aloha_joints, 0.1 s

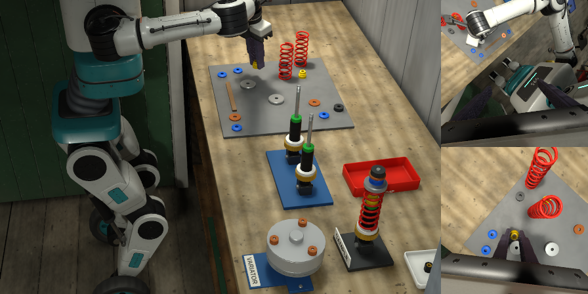R joints 98 8 -106 82 -87 69 -135, 504 33 70, 15 9 -98, 49 -87 0, 24. L joints 144 35 -96 88 -20 104 -145, 276 92 466, -28 -31 -91, -51 -76 42, 128. Torso joints 346. Base. Camera 76 -1685 1124, 14 77 -62, 98 -18 -1
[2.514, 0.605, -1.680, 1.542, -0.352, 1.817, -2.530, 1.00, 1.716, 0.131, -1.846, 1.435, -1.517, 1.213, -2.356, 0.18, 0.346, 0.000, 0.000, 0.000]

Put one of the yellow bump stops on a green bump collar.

[2.514, 0.605, -1.680, 1.542, -0.352, 1.818, -2.530, 1.00, 1.777, 0.268, -1.837, 1.556, -1.502, 1.251, -2.274, 0.00, 0.346, 0.000, 0.000, 0.000]
